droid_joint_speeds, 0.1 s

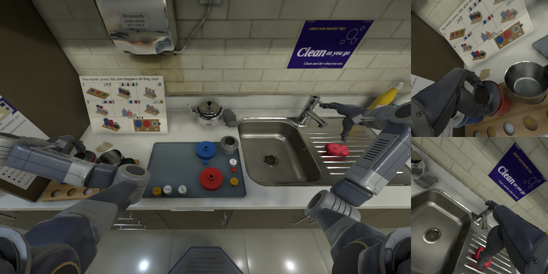R joints 42 47 3 84 30 -92 -34, 540 -484 223, 21 0 -98, 98 1 21, 96, tips -12 -11 117, 26 138 102, 4 140 113, -16 134 108, -36 121 88. L joints 7 51 61 94 -13 -99 -61, 450 493 146, 0 0 -100, -98 -18 0, 47, tips 15 -14 125, 24 -76 125, 6 -75 125, -10 -43 56, -22 -42 50. Torso joints 692. Base. Head 0 49. Camera 112 0 651, 66 0 -75, 0 -100 0

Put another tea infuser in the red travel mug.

[0.00, 0.00, 0.00, 0.00, 0.00, 0.00, 0.00, 0.00, 0.000, 0.000, 0.000, 0.000, 0.000, 0.000, 0.000, 0.000, 0.000, 0.000, 0.000, 0.000, 0.000, 0.000, 0.000, -0.05, -0.04, 0.02, 0.06, 0.02, -0.01, 0.01, 0.66, 0.000, 0.000, 0.000, 0.000, 0.000, 0.000, 0.000, 0.000, 0.000, 0.000, 0.000, 0.000, 0.000, 0.000, 0.000, 0.000, 0.000, 0.000, 0.00, 0.00, 0.00]
